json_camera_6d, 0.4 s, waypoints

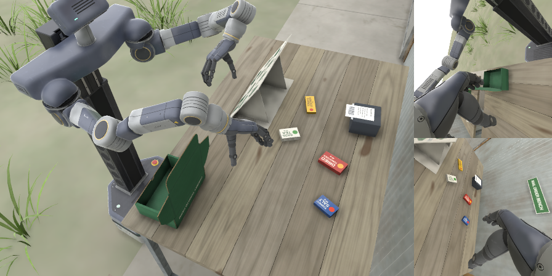R 122 40 923, 34 83 44, 80 -50 34, 96, tips 15 -11 123, 21 103 125, 4 104 125, -13 105 122, -28 103 103. L 51 -216 1147, 20 89 40, 96 -27 11, 84, tips 15 3 124, 21 -96 125, 4 -97 125, -12 -97 122, -27 -96 107. Base. Camera 1922, -9 -64 -76
{"right": {"position": [0.122, 0.040, 0.923], "rotation": [-0.500, -0.237, 0.833, 0.798, -0.499, 0.337], "gripper": 0.096, "thumb": [0.015, -0.011, 0.123], "index": [0.021, 0.103, 0.125], "middle": [0.004, 0.104, 0.125], "ring": [-0.013, 0.105, 0.122], "little": [-0.028, 0.103, 0.103]}, "left": {"position": [0.051, -0.216, 1.147], "rotation": [-0.209, -0.363, 0.908, 0.957, -0.266, 0.114], "gripper": 0.084, "thumb": [0.015, 0.003, 0.124], "index": [0.021, -0.096, 0.125], "middle": [0.004, -0.097, 0.125], "ring": [-0.012, -0.097, 0.122], "little": [-0.027, -0.096, 0.107]}, "base": [0.000, 0.000, 0.000]}

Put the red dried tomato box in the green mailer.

{"right": {"position": [0.123, 0.040, 0.923], "rotation": [-0.500, -0.237, 0.833, 0.798, -0.498, 0.338], "gripper": 0.096, "thumb": [0.015, -0.011, 0.124], "index": [0.021, 0.104, 0.125], "middle": [0.004, 0.105, 0.126], "ring": [-0.013, 0.105, 0.122], "little": [-0.028, 0.103, 0.103]}, "left": {"position": [0.052, -0.216, 1.147], "rotation": [-0.209, -0.362, 0.908, 0.957, -0.265, 0.115], "gripper": 0.084, "thumb": [0.015, 0.002, 0.124], "index": [0.021, -0.096, 0.125], "middle": [0.004, -0.097, 0.125], "ring": [-0.012, -0.097, 0.122], "little": [-0.028, -0.097, 0.106]}, "base": [0.054, 0.116, -0.036]}
